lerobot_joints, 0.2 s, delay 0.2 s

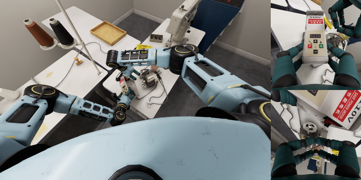R joints 72 7 -96 74 60 -102 33, 483 -81 166, 9 -47 -88, 81 54 -21, 0, tips 19 -8 109, 19 7 107, -19 13 109, -19 -13 109. L joints 62 19 -129 112 -21 -80 -110, 383 -15 120, 81 -33 -48, 5 -78 62, 49, tips 18 31 131, 19 -34 131, -19 -34 131, -19 31 131. Torso joints 798. Base. Head -12 65. Camera 116 -12 715, 42 -9 -90, -21 -98 0
{"right_j1.pos": 71.7, "right_j2.pos": 7.3, "right_j3.pos": -96.2, "right_j4.pos": 74.0, "right_j5.pos": 59.8, "right_j6.pos": -101.8, "right_j7.pos": 33.1, "right_grip.pos": 0, "right_thumb_x.pos": 18.6, "right_thumb_y.pos": -7.6, "right_thumb_z.pos": 108.7, "right_index_x.pos": 18.6, "right_index_y.pos": 7.1, "right_index_z.pos": 107.4, "right_middle_x.pos": -18.6, "right_middle_y.pos": 12.9, "right_middle_z.pos": 108.8, "right_ring_x.pos": -18.6, "right_ring_y.pos": -12.9, "right_ring_z.pos": 108.8, "left_j1.pos": 61.8, "left_j2.pos": 18.6, "left_j3.pos": -128.7, "left_j4.pos": 112.0, "left_j5.pos": -21.1, "left_j6.pos": -79.9, "left_j7.pos": -109.5, "left_grip.pos": 43, "left_thumb_x.pos": 18.5, "left_thumb_y.pos": 30.5, "left_thumb_z.pos": 130.6, "left_index_x.pos": 18.6, "left_index_y.pos": -34.2, "left_index_z.pos": 131.4, "left_middle_x.pos": -18.6, "left_middle_y.pos": -34.0, "left_middle_z.pos": 130.8, "left_ring_x.pos": -18.6, "left_ring_y.pos": 30.7, "left_ring_z.pos": 130.9, "t1.pos": 797.5, "forward.pos": 0.0, "left.pos": 0.0, "turn_left.pos": 0.0, "pan.pos": -11.9, "tilt.pos": 64.6}

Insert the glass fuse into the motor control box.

{"right_j1.pos": 74.1, "right_j2.pos": 8.9, "right_j3.pos": -99.7, "right_j4.pos": 81.1, "right_j5.pos": 59.9, "right_j6.pos": -94.7, "right_j7.pos": 9.7, "right_grip.pos": 0, "right_thumb_x.pos": 18.6, "right_thumb_y.pos": -7.1, "right_thumb_z.pos": 107.7, "right_index_x.pos": 18.6, "right_index_y.pos": 6.9, "right_index_z.pos": 107.4, "right_middle_x.pos": -18.6, "right_middle_y.pos": 11.5, "right_middle_z.pos": 107.8, "right_ring_x.pos": -18.6, "right_ring_y.pos": -10.6, "right_ring_z.pos": 107.3, "left_j1.pos": 55.4, "left_j2.pos": 20.9, "left_j3.pos": -128.8, "left_j4.pos": 107.9, "left_j5.pos": -35.5, "left_j6.pos": -79.9, "left_j7.pos": -98.7, "left_grip.pos": 30, "left_thumb_x.pos": 18.6, "left_thumb_y.pos": 8.5, "left_thumb_z.pos": 124.3, "left_index_x.pos": 18.6, "left_index_y.pos": 2.7, "left_index_z.pos": 117.4, "left_middle_x.pos": -18.6, "left_middle_y.pos": 1.6, "left_middle_z.pos": 119.1, "left_ring_x.pos": -18.6, "left_ring_y.pos": -1.3, "left_ring_z.pos": 118.9, "t1.pos": 797.6, "forward.pos": -0.1, "left.pos": -0.1, "turn_left.pos": 0.0, "pan.pos": -11.9, "tilt.pos": 64.5}
